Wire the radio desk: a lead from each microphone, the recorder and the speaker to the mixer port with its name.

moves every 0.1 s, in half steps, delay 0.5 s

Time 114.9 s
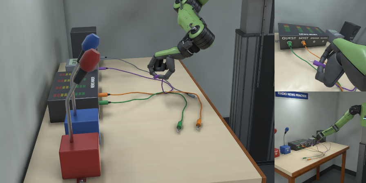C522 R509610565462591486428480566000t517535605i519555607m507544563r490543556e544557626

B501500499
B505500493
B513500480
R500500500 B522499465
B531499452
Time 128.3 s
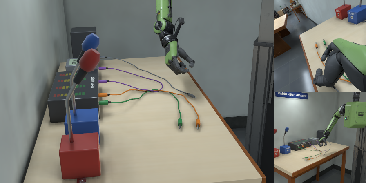C522 R542608574570563466447514416014t517526606i517567608m506543574r490540566e528519654

B500500483
R500500497
hold
hold
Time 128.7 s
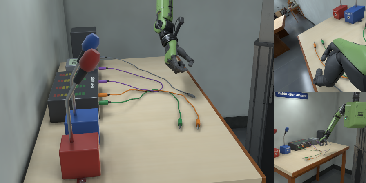C522 R540609580568563463442515420014t517526606i517567608m506543574r490540566e532518660

hold
hold
R502506499501502507500
R504514495501502517500
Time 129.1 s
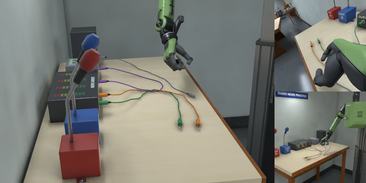C522 R540609583567563460440514422014t517526606i517567608m506543574r490540566e534519664

R507522492504504528500
R507526492509506534500
R508534491513514540500
R510540490519522544500
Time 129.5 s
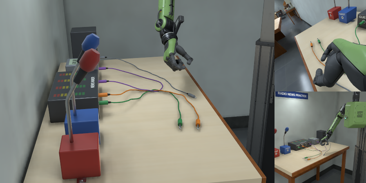C522 R540609583566564460439513422014t517526606i517567608m506543574r490540566e534519664

R511542489523528540500
R511544489529530534500
R510552490532528525500
R509558488532522515500
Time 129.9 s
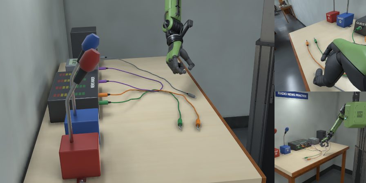C522 R540616581546580461433503425014t517526606i517567608m506543574r490540566e543526668

R507554489523514507500
R504544495512504503500
R500534500
R498526501
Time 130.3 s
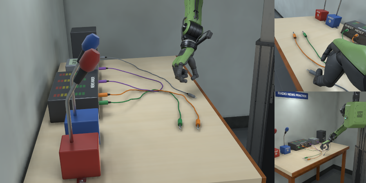C522 R542627579515595474418498442014t517526606i517567608m506543574r490540566e568546671

R501518502500500500500
R500510500
hold
hold
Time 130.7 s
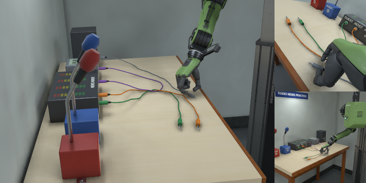C522 R542636578512598482416500445014t517526606i517567608m506543574r490540566e581559664

hold
hold
Rt500505500i500495500
hold
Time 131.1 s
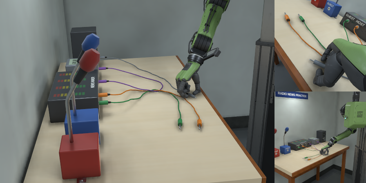C522 R542638578512598482416500445014t517526606i517567608m506543574r490540566e582560663

Ri500495500
Rt500502500i501495500
Ri501495500
Rt500502500i501495500
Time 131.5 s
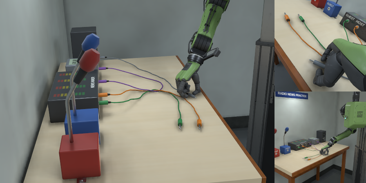C522 R542638578512598482416500445012t517527606i517566608m506543574r490540566e582560663

Rt500503500i500494500
Rt500503500i500494500
Rt500501500i500499499
Rt501505497i502493496m500500499r500500499
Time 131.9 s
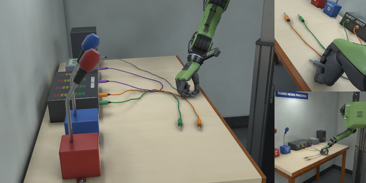C522 R542638578512598482416500445005t517532606i518561608m506543574r490540566e582560663

Rt502513493i503487492m500500497r500500497
Rt503518489i504482488
Rt502517490m500500497r500500497
R501494502i504483489m500500497r500500497
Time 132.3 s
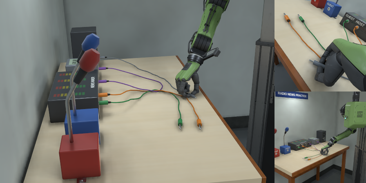C522 R542638578512598482416500445002t517534607i518558609m506544574r490540566e582560663

R500484500t502517490m500500497r500500497
R502468499499500498500m500500497r500500497
R493454498500504497500
R474444502505514496500m500500497r500501497
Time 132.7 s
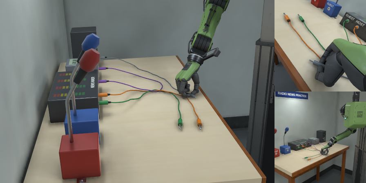C522 R542638578512598482416500445000t518536605i519556607m506544571r490540563e582560663

R454442503509526495500
R436454502509542495500t502517490m500500497r500501498
R426468502508554497500
R427476504504558499500m500501498r500501499
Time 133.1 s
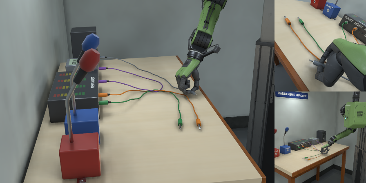C522 R541631578513598482415501448000t518536606i519556608m506544567r490540559e578556665

R432478504503558500500
R437480503501556502500
R438482502500558503500
R440482504498558504500
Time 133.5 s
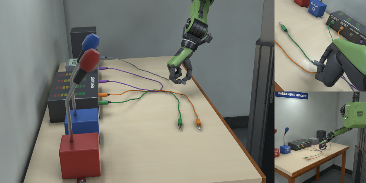C522 R527622579510598484403506477000t518536606i519556608m506544564r490542557e565553664

R442482504498558504500
R445484504496556505500
R447484503495556504500
R447484503495556504500
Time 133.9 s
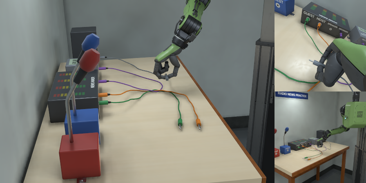C522 R514618580502598481402506519000t518536606i519556608m506545563r490542556e559558657

R448484502495558506500
R448484502495558506500
R448484502495556506500
R447486503495556506500
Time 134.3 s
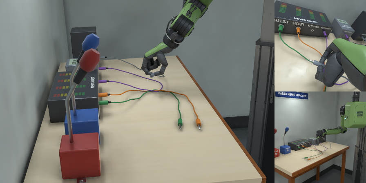C522 R504615581492598479415505553000t518536606i519556608m506545563r490542556e555563647

R444492503495556506500
R438504502497554502500
R440522501499548498500
R446544499501534492500
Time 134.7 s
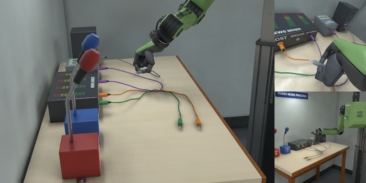C522 R492612581480596481444505583000t518536606i519556608m506545563r490542556e550567635

R456556499502518486500
R467556500502508486500
R477546500499502488500
R487530500499500493500
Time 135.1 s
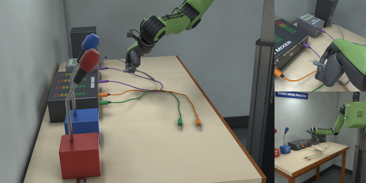C522 R480613581473595488480506598000t518536606i519556608m506545563r490542556e543567620

R494516499
R497508500
hold
R500500500500500500500
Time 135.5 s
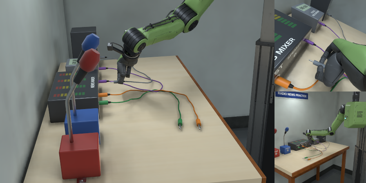C522 R472625581481598491490507599000t518536606i519556608m506545563r490542556e539566608

hold
R498500501
R491502502500502503500
R482502503498504504500
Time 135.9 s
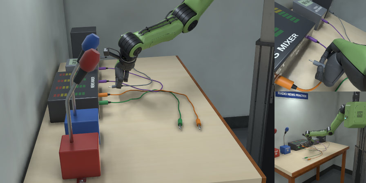C522 R471627581483598490490508599000t518536606i519556608m506545563r490542556e539566606

R476502506
R475502504497502502500
R478502502
R482500499
R482498499497500500500
R482498499
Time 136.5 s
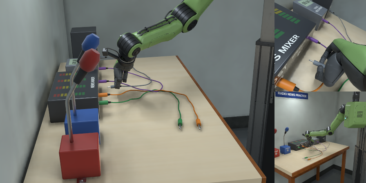C522 R469628581481598490491509599000t518536606i519556608m506545563r490542556e537565605

R484500499
R488500497498500501500
R492500499
R492498499498500501500
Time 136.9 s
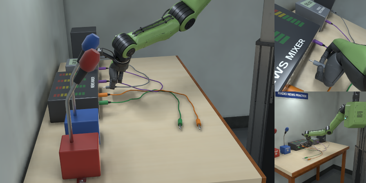C522 R464628582480597488492510599000t518536606i519556608m506545563r490542556e535563603

hold
R496498498500500500500
hold
hold
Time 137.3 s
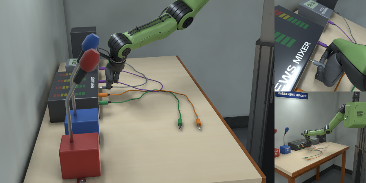C522 R461628581480597487492512599000t517536606i519556608m506545563r490542556e533561601

Rt504520487i505480485r500501500
Rt504525483i506476481
Rt504526482i506475480
R496500498
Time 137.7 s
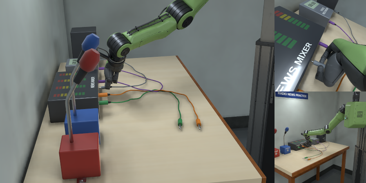C522 R460628581480597487492512599000t517536606i519556608m506545563r490542556e533561600

R493498498499502498500t505526481
R490498497499506498500
R488498497497508500500i507474479
R483498498497506500500
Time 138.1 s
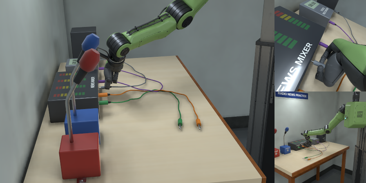C522 R460628581480597487492512599000t517536606i519556608m506545563r490543556e533561600

R480498498497504500500
R478496497
R480496498497500500500
R478496497
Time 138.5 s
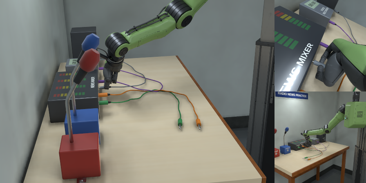C522 R459628581481597487496513599000t517537606i518556608m506545563r490543556e532559598

R478496497497500502500
hold
hold
hold
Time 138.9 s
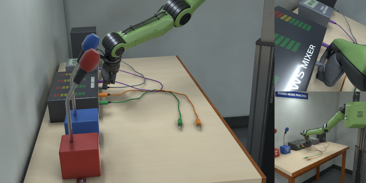C522 R458628581481597486498514599000t515537606i518556608m506545563r490543556e530557595

R493498501501492502500
R504498502504488502500
R506498501503490500500
hold
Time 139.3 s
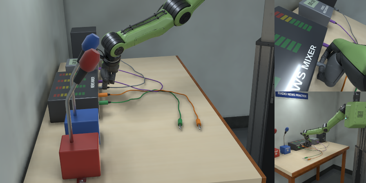C522 R457628581481597485498515599000t514538605i518556608m506545563r490543556e530557595

hold
R502498499500500500500
Rt504520486i505479485
Rt501507496i502492496
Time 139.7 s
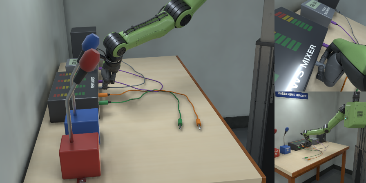C522 R458628581480597486492513599000t516537606i518556608m506545563r490543556e532559599

R500498500t500499500i500501500
Rt500498500i499502500
Rt500497500i499503499
Rt500496500i499503499
Rt501489501i499511499m500499505r500498504
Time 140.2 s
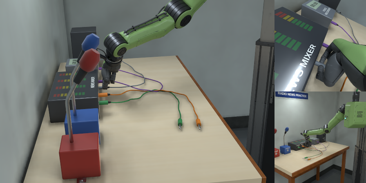C522 R458628581480597486492513599000t516537606i519556609m506545563r490543556e532559599

R504492502t501492501i499509499m500498507r500499505
R505482504503500500500t501496500m500499507r500499505
R508466504505500504500i500501500m500500506r500499505
R515452506506500505500r500499504
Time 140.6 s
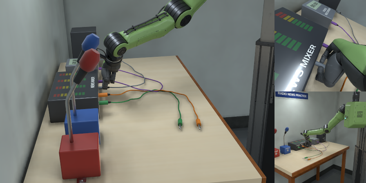C522 R458628581480597486492513599006t516532606i518561608m506545563r490543556e532559599

R528444514511498507500m500501503r500499503
R544442524512494509500
R562460538513486513500m500500501
R578478551512476516500r500500501
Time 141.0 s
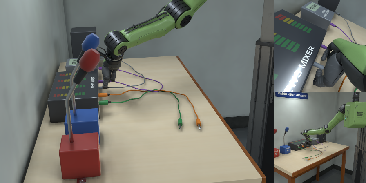C522 R459623582479597488492510599016t517525607i517569608m506543572r490541563e532560601

R589490563512466516500
R594490566511458514500
R597492566510454510500
R597492566510452503500
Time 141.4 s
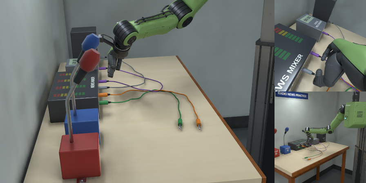C522 R469613588471596495484501599016t517525606i517569608m506544574r490540565e537563615

R596492565514452495500
R592492563515456491500
R574496549514468489500
R553498532510478490500
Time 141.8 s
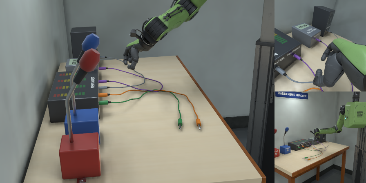C522 R486611600465593493459492591016t517525606i517569608m506543574r490540566e546558646

R527500515505490494500
hold
R502502499502500499500
hold
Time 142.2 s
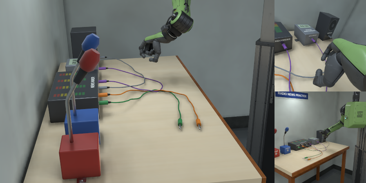C522 R505609613472596492434486573016t517525606i517569608m506543574r490540566e546537665

hold
hold
B500500506
B500500517
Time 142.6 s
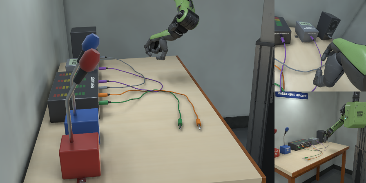C522 R509609615475597493430487570016t517525606i517569608m506543574r490540566e545534666

R500500500 B500500531
R499500498 B500500543
B500500553
R500500497 B500500562
B500500569
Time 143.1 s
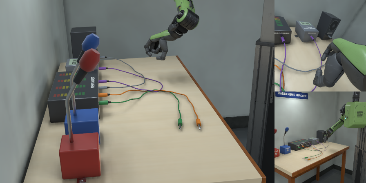C522 R508609613475597492428487568016t517525606i517569608m506543574r490540566e544534665

R500500497 B500500574
B500500578
B500500579
B500500579
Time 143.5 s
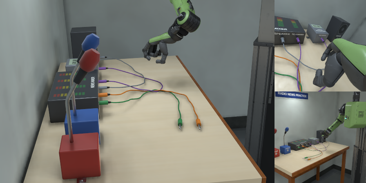C522 R507609597476597490420487559016t517525606i517569608m506543574r490540566e535534650

B500500575
B500500571
B500500564
B500500555
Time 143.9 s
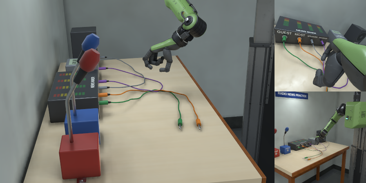C522 R511609564479597484408487538016t517525606i517569608m506543574r490540566e525535626

R501498502 B500500545
B500500533
R500500503 B500500521
B500500509
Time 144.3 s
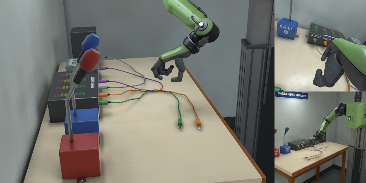C522 R520609539483597480402487518016t517525606i517569608m506543574r490540566e522535602

R500500503
hold
R500500500
hold
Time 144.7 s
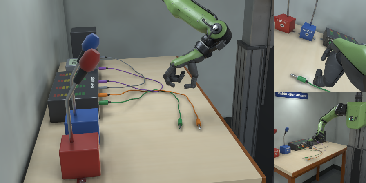C522 R526609527485597479401487508016t517525606i517569608m506543574r490540566e521534590

hold
hold
R498524494502502496500
R496552488505504491500
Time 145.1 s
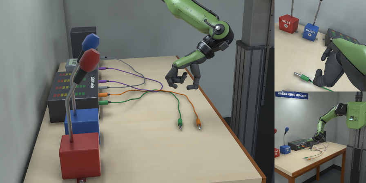C522 R527609527486597478401487507016t517525606i517569608m506543574r490540566e521534590

R495576484509506488500
R494582482509504488500
R493576485510502490500
R495562491508502491500
R499548496505502494500
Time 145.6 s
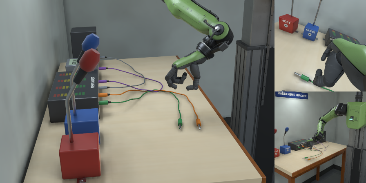C522 R526612526487597480401488508016t517525606i517569608m506543574r490540566e525540592

R499536498504500495500
R500528500502500496500
R500522500503500498500
R500514500
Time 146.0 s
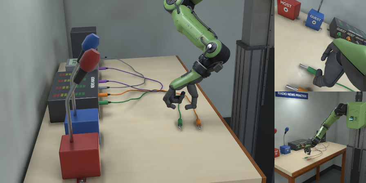C522 R525629523494599487401496510016t517525606i517569608m506543574r490540566e535554592

R500508500502500499500
hold
hold
hold
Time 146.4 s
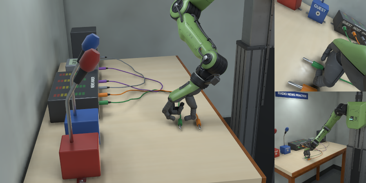C522 R525637523498599490401500510016t517525606i517569608m506543574r490540566e539558591

Rt500505500i500495500
hold
Ri501495500
Ri501495500
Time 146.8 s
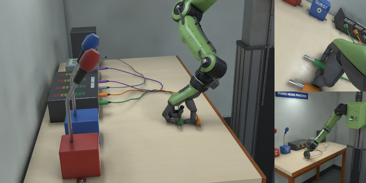C522 R525638523499600490401500510016t517525606i517569608m506543574r490540566e539559591

Rt500501500i500495500
Rt500502500i500495500
Rt500503500i500495500
Rt500504500i500497500
Rt501505497i501494496m500500499r500500499
